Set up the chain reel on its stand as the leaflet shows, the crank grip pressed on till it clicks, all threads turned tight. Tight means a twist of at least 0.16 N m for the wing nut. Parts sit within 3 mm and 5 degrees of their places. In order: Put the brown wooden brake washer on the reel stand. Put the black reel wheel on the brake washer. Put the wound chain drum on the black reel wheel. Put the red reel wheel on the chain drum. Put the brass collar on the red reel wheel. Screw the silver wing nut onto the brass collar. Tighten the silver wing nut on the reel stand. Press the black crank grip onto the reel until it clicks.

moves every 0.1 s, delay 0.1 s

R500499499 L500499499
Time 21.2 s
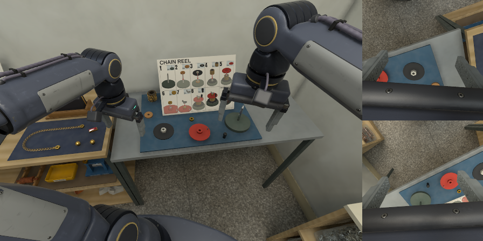C548 R542585325500600500404500529110e574534254 L456611339500600500404500529110e430536267

B503499501
B512497504
B525494509
B537492513
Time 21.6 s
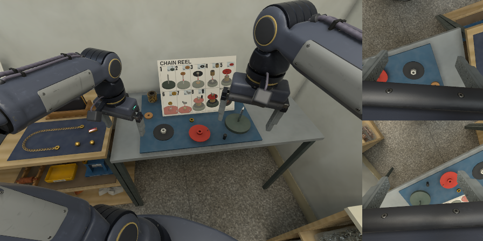C548 R542585325500600500404500529110e574534254 L456610340500600500404500529110e430536268

B547490516
R502501501 B554488519
B560486522
B563486523
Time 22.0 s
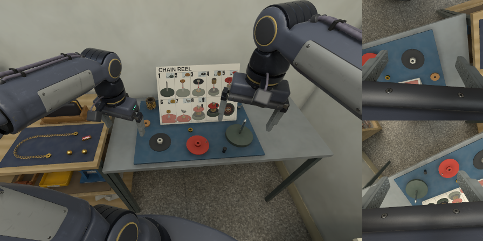C548 R542585325500600500404500529110e573534251 L456611340500600500404500529110e429536265

B562487522
B559487521
B554488519
L500499497 B546489516
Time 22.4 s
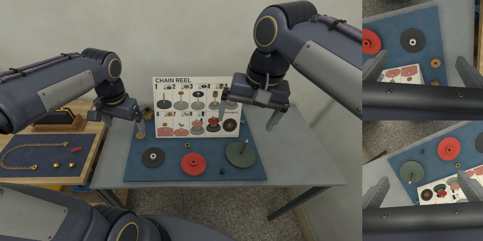C548 R542585324500600499404500529110e573534250 L456611339500600500404500529110e428536265

B537491513
B526494509
B513497505
hold
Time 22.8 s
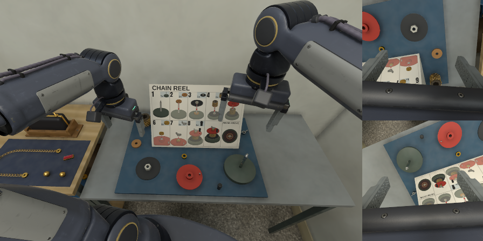C548 R542585324500600499404500529110e574534252 L456611339500600500404500529110e429536266

hold
hold
hold
hold
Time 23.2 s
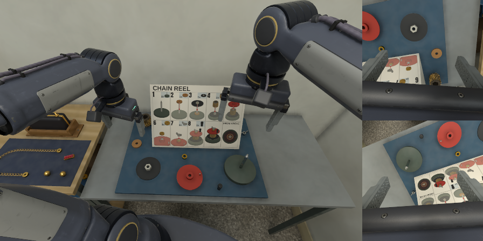C548 R542585325500600500404500529110e574534254 L456611339500600500404500529110e430536267

hold
hold
B501499502
B504490510
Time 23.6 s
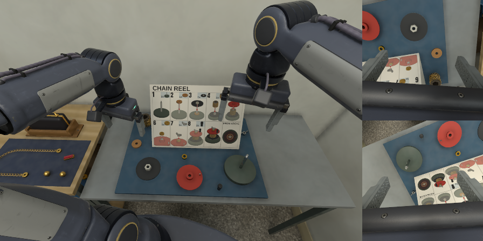C548 R542585325500600500404500529110e574534254 L456611339500600500404500529110e430536267

B509476525
R504500499 B515463539
B518456546
B517458543
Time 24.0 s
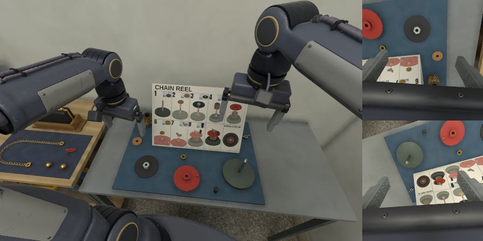C548 R543585325500600500404500529110e573534252 L457611339500600500404500529110e428536269

B514466535
B508480521
hold
hold
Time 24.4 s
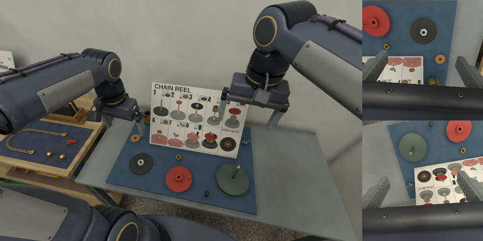C548 R542585325500600500404500529110e573534253 L455611339500600500404500529110e428536267

hold
hold
hold
R504506502499503501460 L499505503499498501460
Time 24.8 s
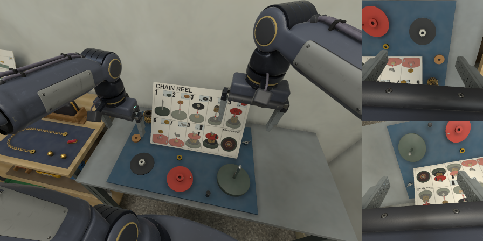C548 R542585325500600500404500529110e574534254 L456611339500600500404500529110e430536267

R509513505497506501460 L497513507496496501460
R517525512495511502460 L495525516493493501460
R523536518494516503500 L494536523491490502466
R527543521493519504460 L494542527490488502500
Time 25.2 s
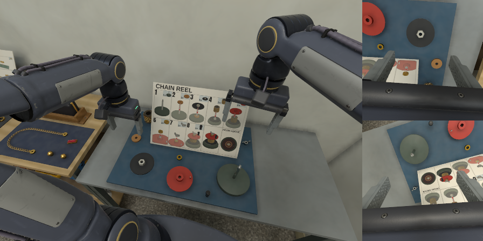C548 R547593329497600494409500540101e574535257 L454619345499600492402501521080e432536276

R529544522493520504460 L493544528490487502500
R528542521494519504460 L492543527490487501500
R527542520495519505469 L492542526490487501500
R528543521495520505500 L492543527490487500500
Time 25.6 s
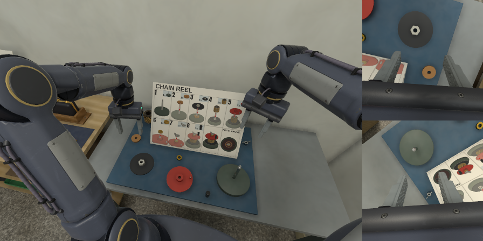C548 R559612338488598486424500565043e575539268 L451638357500597476400500502068e437541301

R529543522495520505500 L493543528490488499500
R529544522496520506500 L493543528490487499500
R528544521497520507500 L493542527491487499500
R527544522497519507500 L493539524492489498500
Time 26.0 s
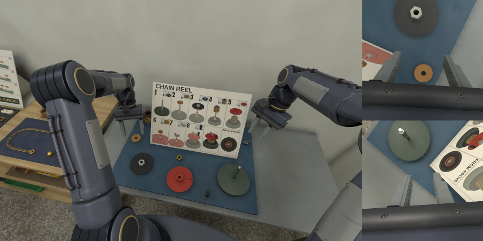C548 R571632348475596484447500585034e580547282 L448657369507592461402500482068e440556324

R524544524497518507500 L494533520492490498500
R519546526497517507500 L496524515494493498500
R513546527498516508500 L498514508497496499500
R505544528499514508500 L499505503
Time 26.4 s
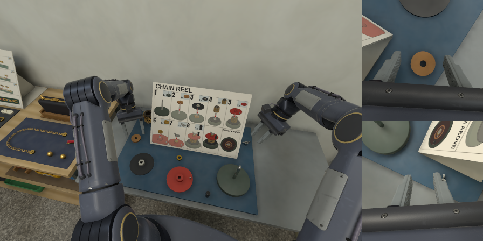C548 R581652359461591487471501596034e587561295 L445670377515587453405500470068e440575338

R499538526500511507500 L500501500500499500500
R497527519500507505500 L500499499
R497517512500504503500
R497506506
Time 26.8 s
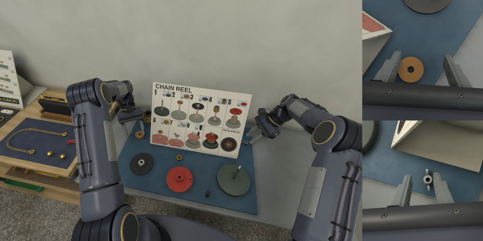C548 R581667369451587492485501599034e591579305 L445671378515586452405500469068e439577340

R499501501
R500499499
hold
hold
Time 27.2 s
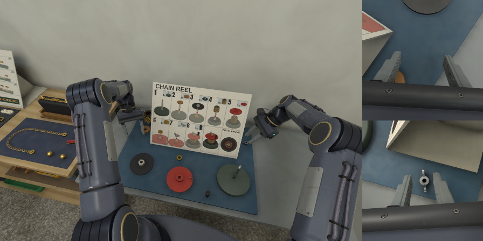C548 R580668370451587493486500599034e591581307 L445671378515587452405500469068e439577340

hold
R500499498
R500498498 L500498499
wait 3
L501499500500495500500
